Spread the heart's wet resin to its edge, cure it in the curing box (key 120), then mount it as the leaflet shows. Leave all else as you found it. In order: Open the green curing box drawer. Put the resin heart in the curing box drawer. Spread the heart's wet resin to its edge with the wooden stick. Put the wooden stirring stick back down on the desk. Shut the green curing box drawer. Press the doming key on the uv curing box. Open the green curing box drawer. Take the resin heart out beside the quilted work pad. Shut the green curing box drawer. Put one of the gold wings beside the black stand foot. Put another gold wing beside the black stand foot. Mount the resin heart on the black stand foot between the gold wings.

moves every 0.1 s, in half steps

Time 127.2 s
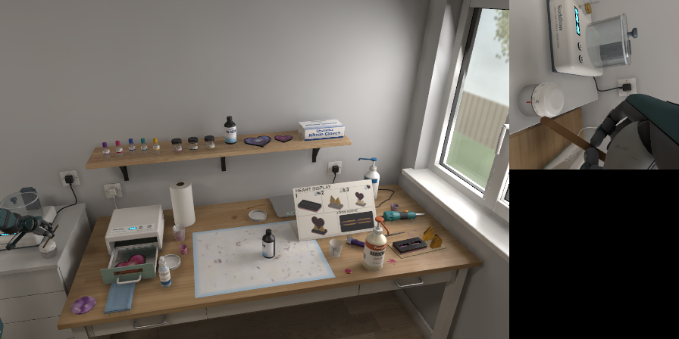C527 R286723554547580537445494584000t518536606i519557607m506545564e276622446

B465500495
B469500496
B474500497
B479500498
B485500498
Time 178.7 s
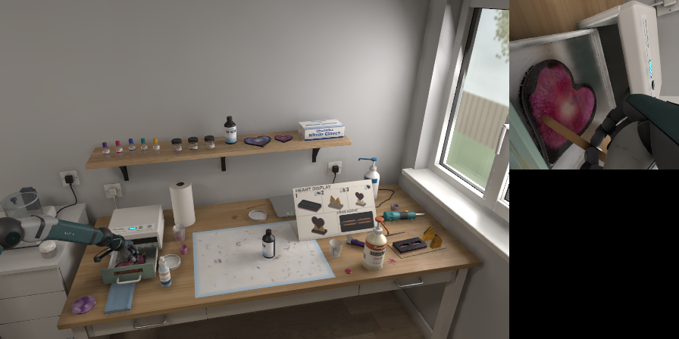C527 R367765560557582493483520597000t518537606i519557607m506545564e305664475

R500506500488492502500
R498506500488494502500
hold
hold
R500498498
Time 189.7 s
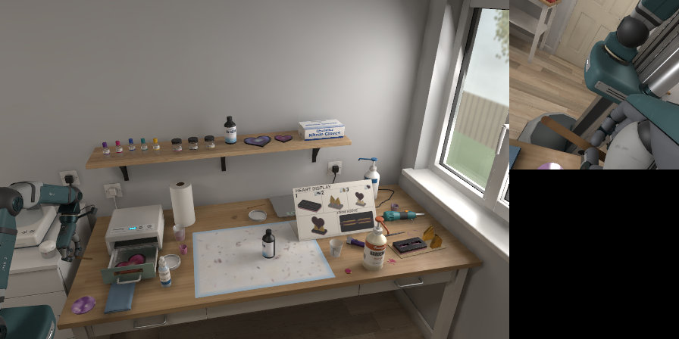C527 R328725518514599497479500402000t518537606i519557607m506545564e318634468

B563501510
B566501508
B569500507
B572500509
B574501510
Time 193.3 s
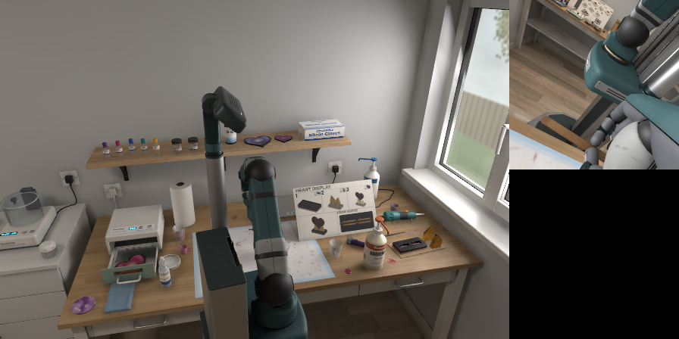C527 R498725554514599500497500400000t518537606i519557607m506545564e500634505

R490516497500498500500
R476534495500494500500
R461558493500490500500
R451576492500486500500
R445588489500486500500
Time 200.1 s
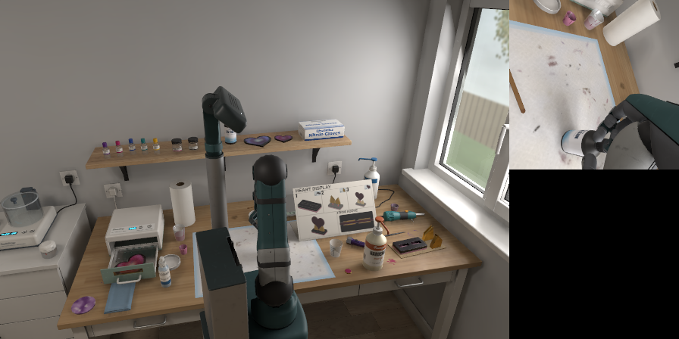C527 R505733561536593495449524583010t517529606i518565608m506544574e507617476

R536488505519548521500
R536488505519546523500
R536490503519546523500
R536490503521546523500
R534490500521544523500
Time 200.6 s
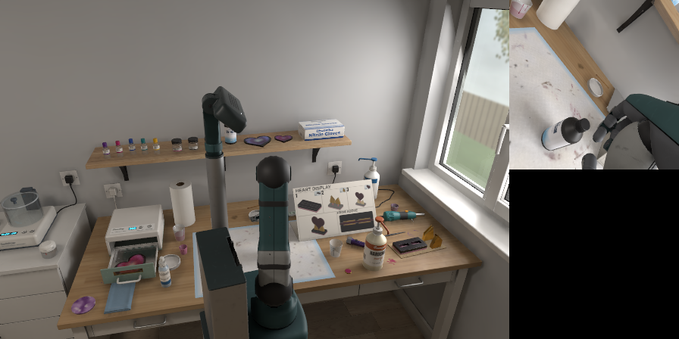C527 R513730563515599501486501599010t517529606i518565608m506544574e510616470

R532492500521540523500
R528494500518532518500
R520496501512522514500
R512498500
hold
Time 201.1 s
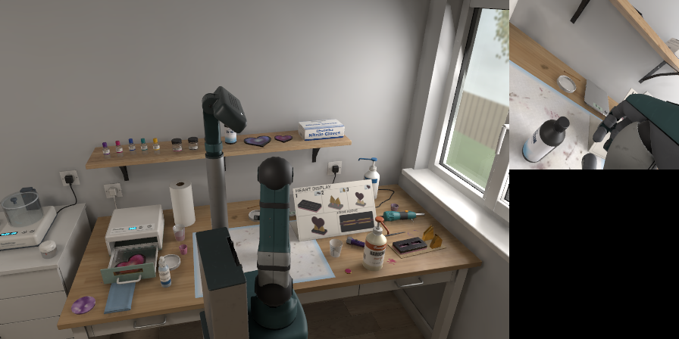C527 R518728563501599512511488599010t517529606i518565608m506544574e511615468

R502500498500500500500
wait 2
R500500500
Rt513506503i500505503m500499504
Rt535522500i497535510m498509530
Rt545540489i505564500m496551551
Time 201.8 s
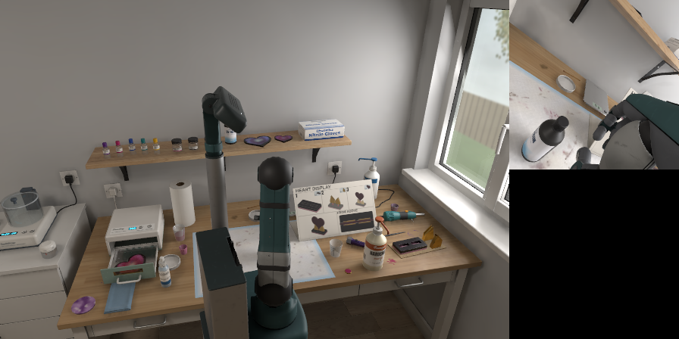C527 R518728563501599512511488599008t533536610i516575614m506543584e511615468

Rt534553475i506562489m498596531
Rt507554467i510541480m500594498
Rt489538476i507517487
Rt490518486i504505495m501518487
Rt494503499i502496504m500499500
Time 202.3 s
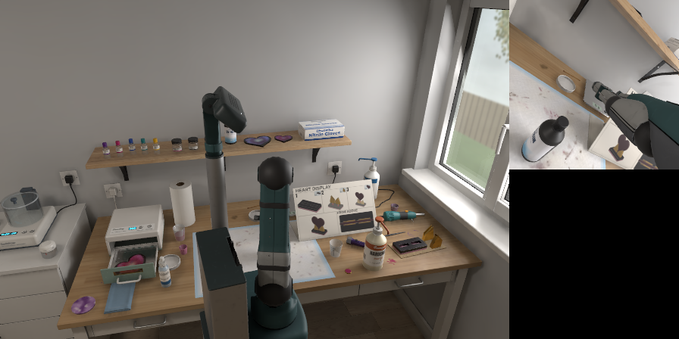C527 R518728563501599512511488599027t559602574i526641599m504648608e511615468

Rt497492510i502486512m500451519
Rt490485517i502480516m501404499
Rt481480517i502479514m501406457
Rt479484510m501445443
Ri500492504
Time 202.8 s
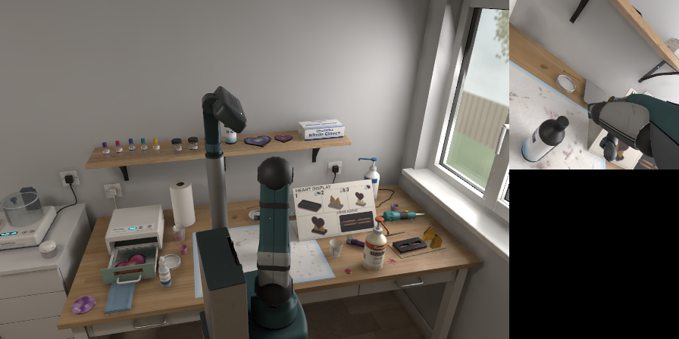C527 R518728563501599512511488599000t537582594i529616618m505540575e511615468

Rt493496501i500493503m500499488
Rt498497502m500500493
Rt500498500m500501495
Rm500501496 B497500500
Rt499499499 B491500499
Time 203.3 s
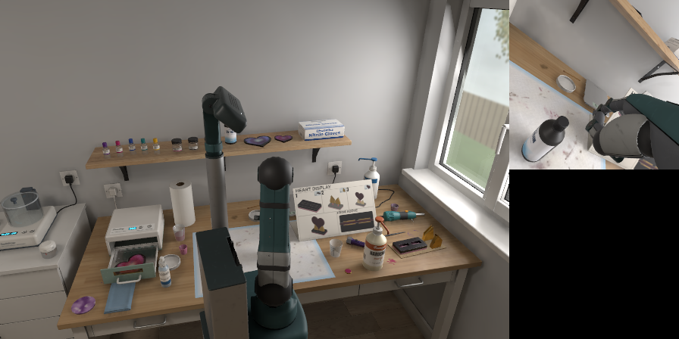C527 R518728563501599512511488599000t534578594i529610621m505540565e510615468

B484500499
B477500498
B470500497
B463500496
B457500495
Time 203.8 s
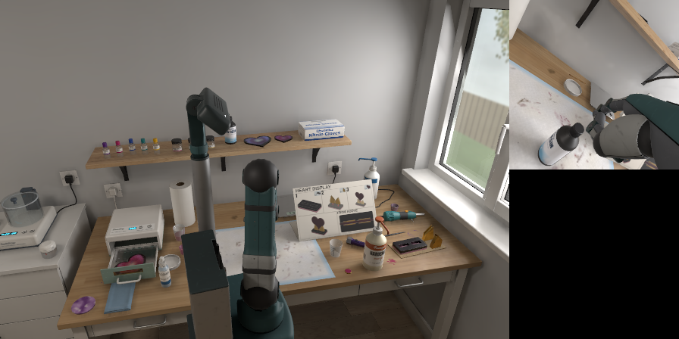C527 R506729560501599512512488599000t532578594i529610621m505540564e498615464

B452500494
B447500494
B442500494
B437501493
B433501492
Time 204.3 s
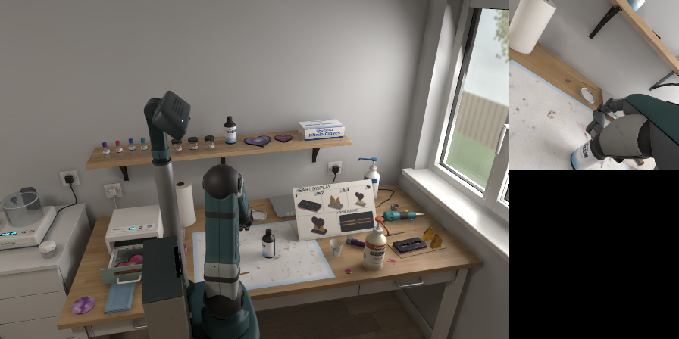C527 R482728552502599512514488598000t532578594i529610621m505540564e472615457

B430501494
B427500495
B425500493
B423501492
B423501491
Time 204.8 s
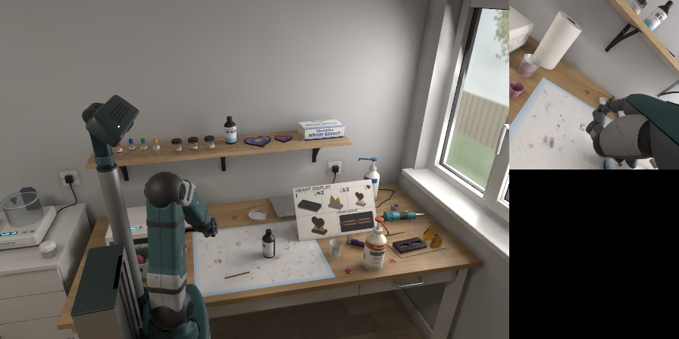C527 R445728542502599512517488598000t532578594i529610621m505540564e428615446

B423501493
B423501493
B424501493
B425500493
B428500494
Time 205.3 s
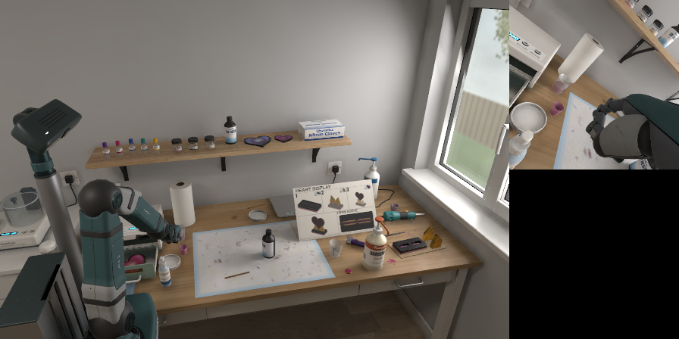C527 R412728534502599512519488597000t532578594i529610621m505540564e398615440

B431501492
B434501492
B438500495
B443500496
B448500495
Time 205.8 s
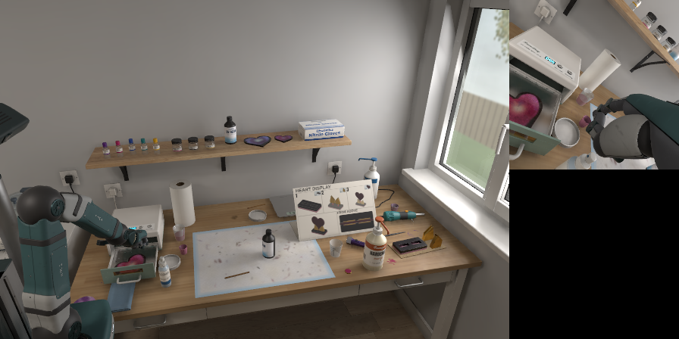C527 R382728528503599512522488597000t532578594i529610621m505540564e366615434

B453500494
B459500496
B466500496
B472500497
B479500497
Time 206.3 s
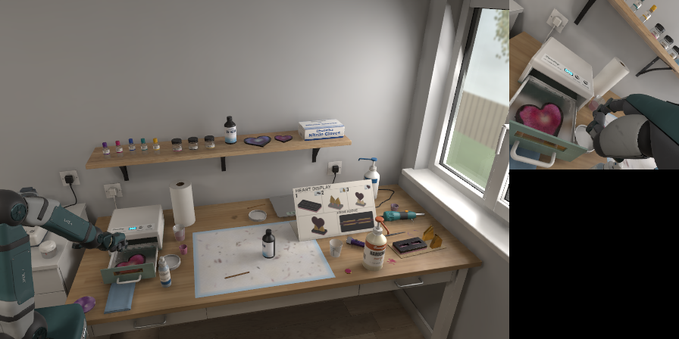C527 R364728524503599512523488597000t532578594i529610621m505540564e346615430

B485500498
B492500499
hold
hold
hold
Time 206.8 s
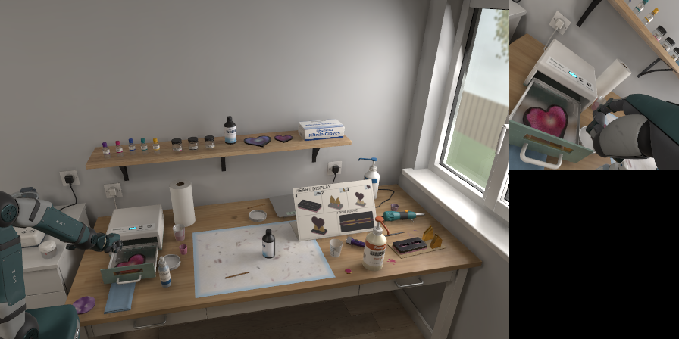C527 R361728523503599512523488596000t532578594i529610621m505540564e342615430

hold
R500502498
R502518492
R502538482498502500500
R502564470
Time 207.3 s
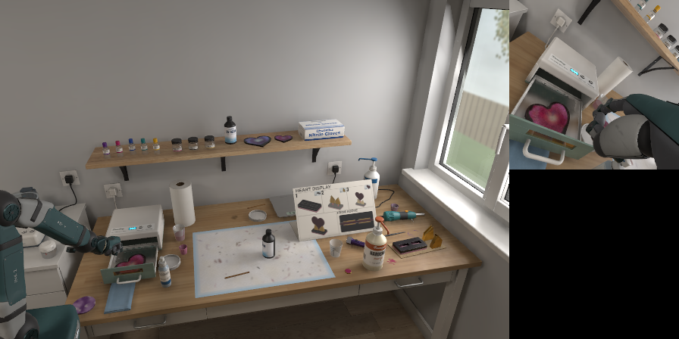C527 R361732521503599511524488596000t532578594i529610621m505540564e343616432

R502582462498504500500
R504596460496504502500
R504602462496504502500
R502606472496502500500
R502606484
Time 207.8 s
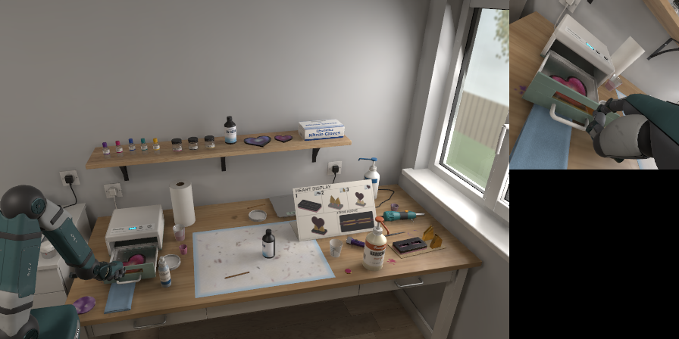C527 R362756512502600508527491596000t532578594i529610621m505540564e348623450

R500598496500500500500
R500582504504500500500
R498560514510498498500
R498542520514498496500
R496524526514498496500
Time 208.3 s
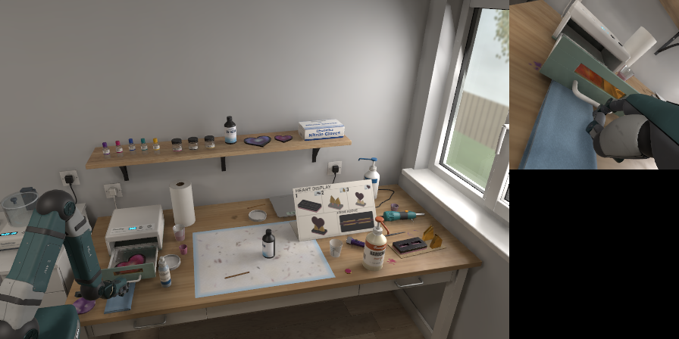C527 R362775514504599513526486596000t532578594i529610621m505540564e354639471

R496512528512496496500
R496504530510496498500
R496502532i500500501
R496502532504498500500
R494500534504496498500i500501500
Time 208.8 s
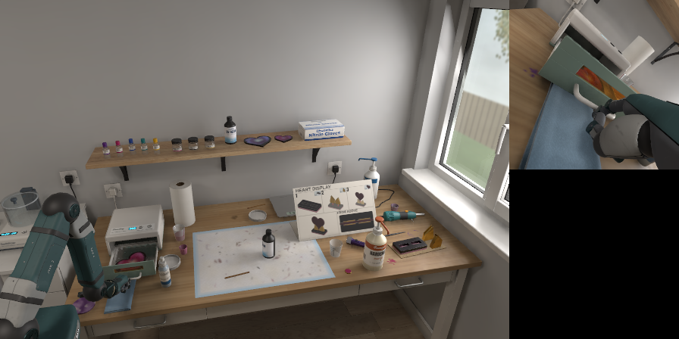C527 R361777522505598520523479595000t532578594i529608622m505540564e353644475

R494502542504496498500i500502499
R492502552504496498500
R492502558506496500500
R492502560506496498500i501503499
R490502558506496498500
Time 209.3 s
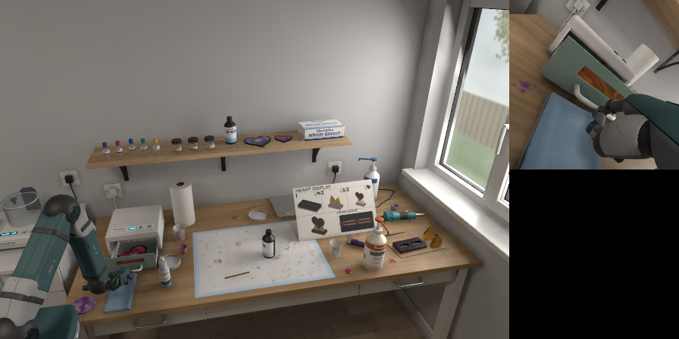C527 R359778536505597524519475595000t532578594i528609622m505540564e351647479

R490502558506496498500
R490502556506496500500i501503499
R492502552506496500500
R492500548506496498500
R492500544506496498500i500502498
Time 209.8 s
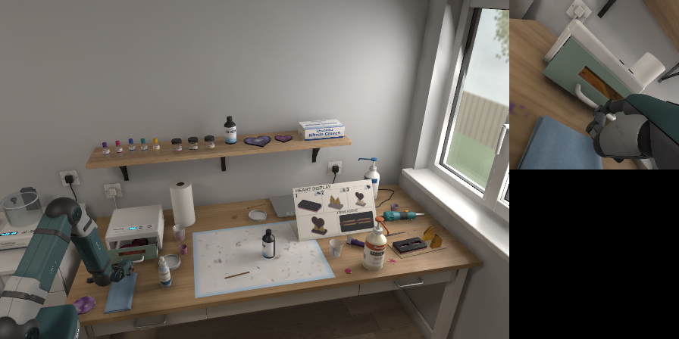C527 R357779550505596529516471594000t532578594i529611621m505540564e350652482

R494500540i500502498
R494502534504498500500i500501499
R496502528
R496500524504498500500
R496500520i501500500
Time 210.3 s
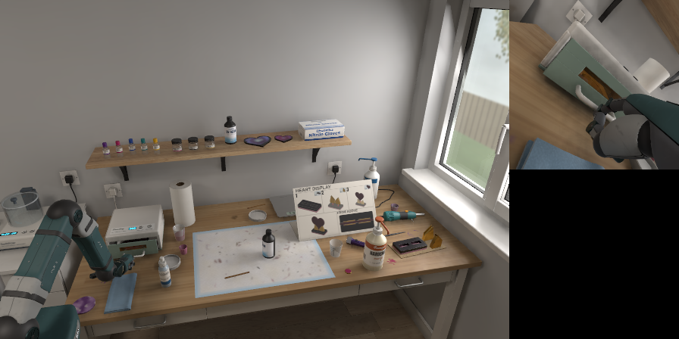C527 R356779558505595532514468594000t532578594i529610621m505540564e349655484

R496500516
R498500512
R498500510
R498500510502500500500i500500501
R498500510
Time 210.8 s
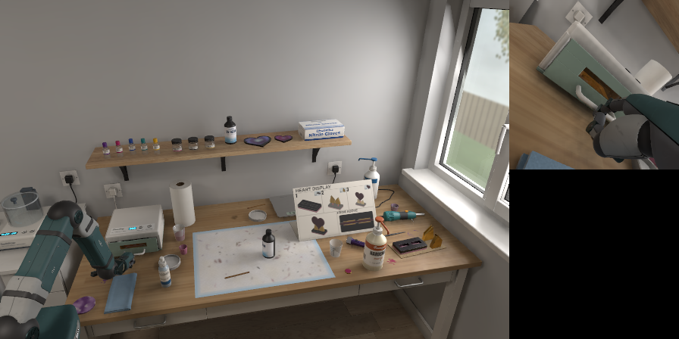C527 R355779562504594533513467593000t532578594i529610621m505540564e348657485

R498500508
R498500506i500501499
R500500504i500502499
Ri500502499
hold
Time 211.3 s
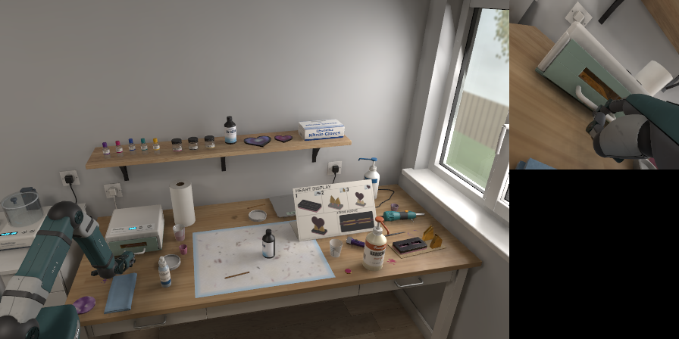C527 R355779563504594533513466593000t532578594i529610622m505540564e348657486

hold
R504488486
R510472474498502500500
R526446486500504500500
R540424508502506500500i500499500
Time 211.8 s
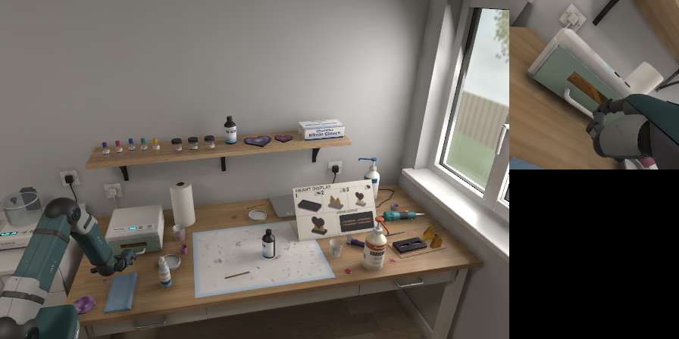C527 R358771561505594533515466593000t532578594i529611621m505540564e349652482

R550410524502508500500
R552406530502508500500
R552408538504508498500
R546418550504506498500
R526446570506502498500
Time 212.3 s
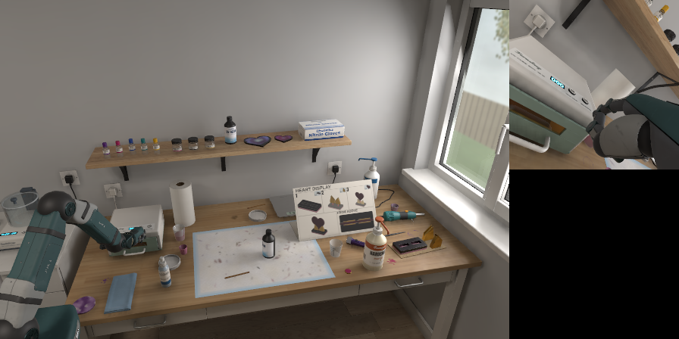C527 R370749571508593536521463591000t532578594i529610621m505540564e352641473

R506474586506498498500
R494496578506496498500
R492502556
R494502526504498500500
hold
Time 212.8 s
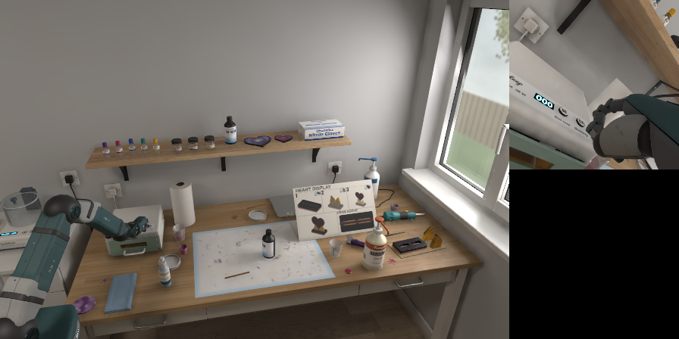C527 R369748585508592539518460590000t532578594i529610621m505540564e351647478

hold
R500500500
R500500498
R498506486498500500500
R494512468
R490520448496500500500
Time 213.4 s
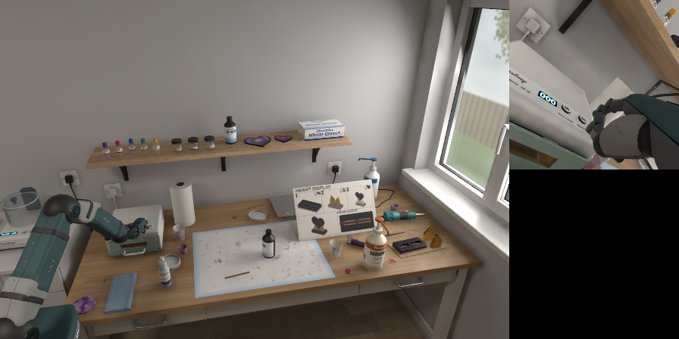C527 R369749583508592539518461590000t532578594i529610621m505540564e351646478

R488530434494500502500
R484544442
R482556458496498500500
R480562478
R480558492498496500500
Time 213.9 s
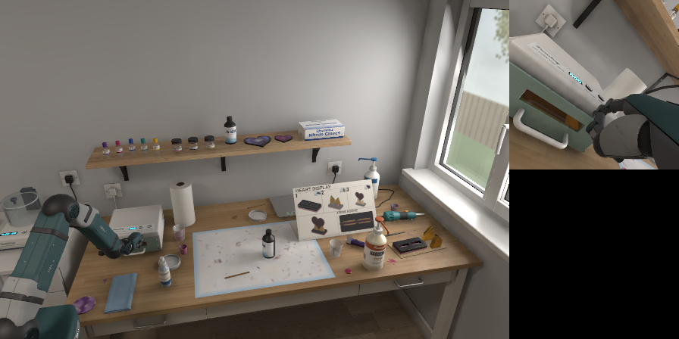C527 R365761570507593536517464592000t532578594i529610621m505540564e351647479

R484546504
R490530512
R494514510
R496504504502500500500
R498500500
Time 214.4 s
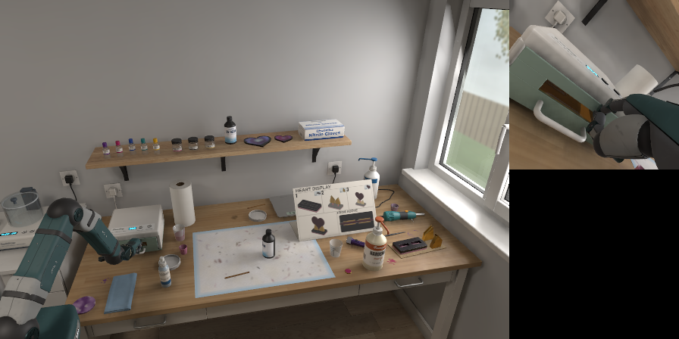C527 R362768572506593536516464592000t532578594i529610621m505540564e350653483

R500500500500500500500
hold
hold
hold
R500500502
R498500506
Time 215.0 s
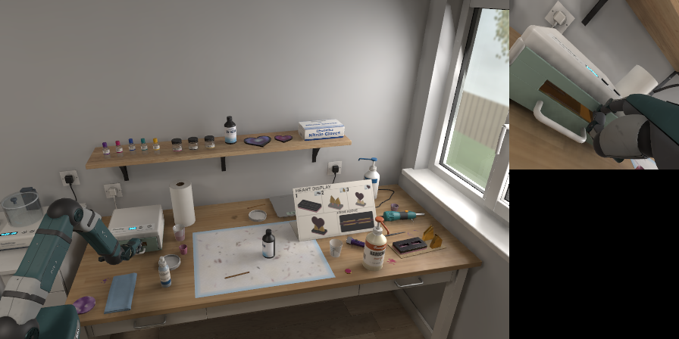C527 R362768572506593536516464592000t532578594i529610621m505540564e350653483

R498500508
R498500508
R498500508502500500500
R500500508
R500498508i500501500
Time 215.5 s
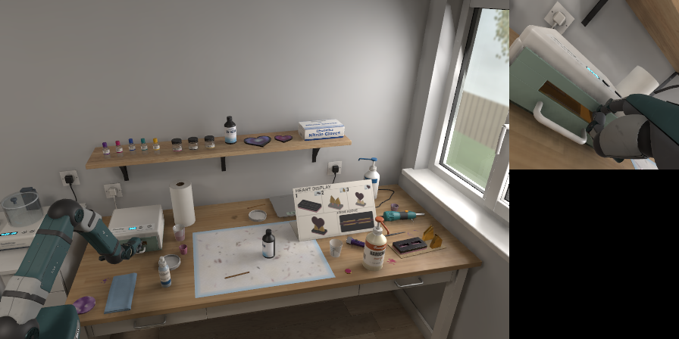C527 R362768574506593537516463591000t532578594i529608622m505540564e350654483

R498498508
R498500506
Ri501504499
Ri502506498
hold
hold
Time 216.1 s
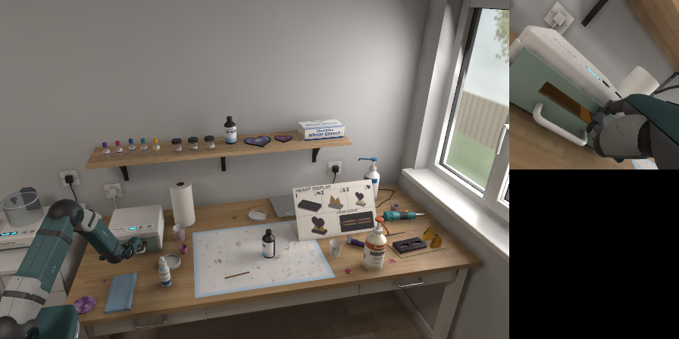C527 R362768575506593537516463591000t532578594i528606623m505540564e350654484

R506492490i502507497
R510480480498502498500i502508497
R518456478i502507497
R522438486498504500500i500499500
R526426508500504500500i499497501
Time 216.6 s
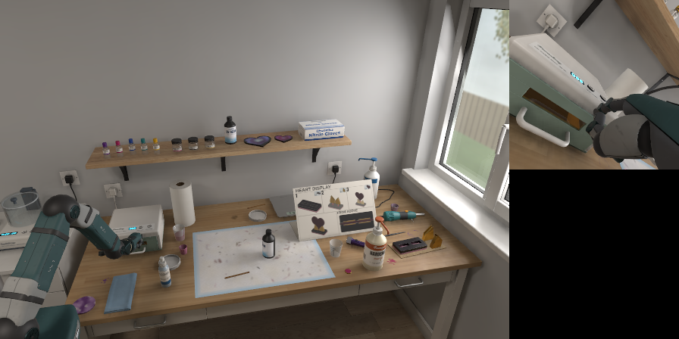C527 R365758571507593536518463591000t532578594i530613620m505540564e351647479

R526426530502504500500i499496502
R522448554504502500500
R514474570506500500500
R508494564
R506498546504498498500
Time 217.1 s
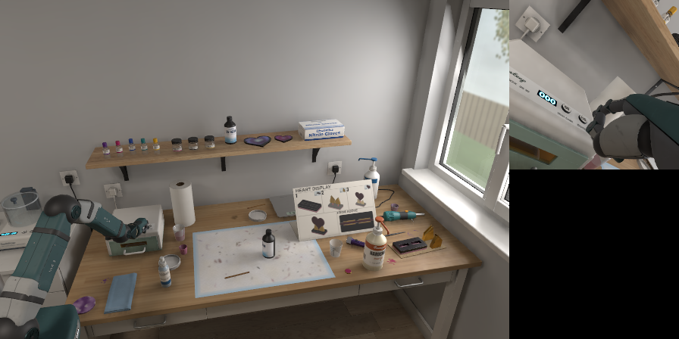C527 R369749586508592538518461590000t532578594i529610622m505540564e352647479

R502498522
hold
R500500500
hold
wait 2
R500508504
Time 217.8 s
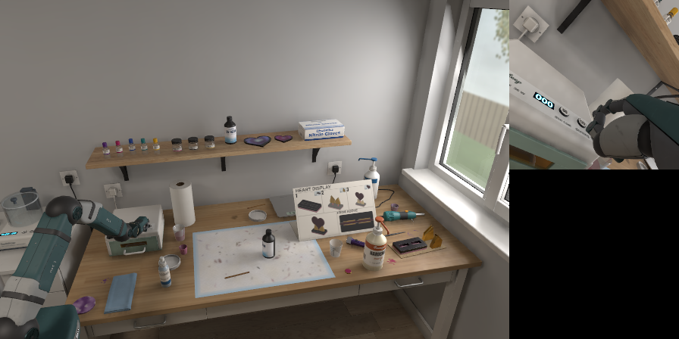C527 R370749587508591540518460590000t532578594i529610622m505540564e352649480

R500518510
R498522512502500500500
R498520512
R500512506
hold
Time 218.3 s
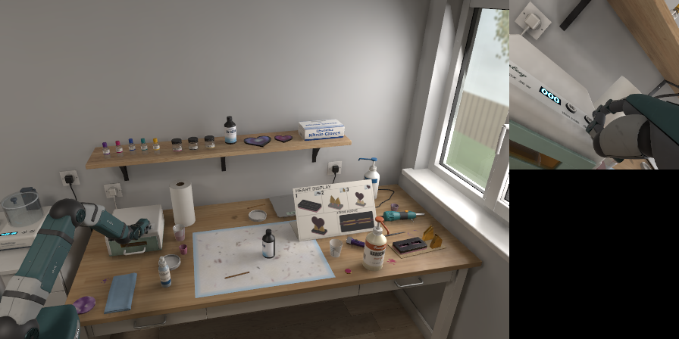C527 R369754590508591540518459589000t532578594i529610622m505540564e352653483

hold
hold
R500502500
R500506500
R500510500
R500512500
